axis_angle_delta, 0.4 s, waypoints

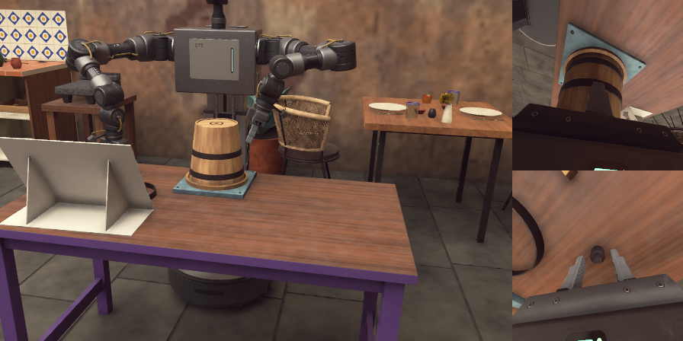R 504 -297 779, 0 0 -100, -46 -89 0, 46. L 454 212 916, 7 -36 -93, 98 20 -1, 0. Base. Camera 2126 506 1380, -93 -15 -33, -16 99 2

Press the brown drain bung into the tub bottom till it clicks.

right position: 0.0 0.1 -1.5; rotation: 0.02 -0.99 0.15 0.4
left position: 0.0 0.0 0.0; gripper: 0.0
base: 0.0 0.0 0.0
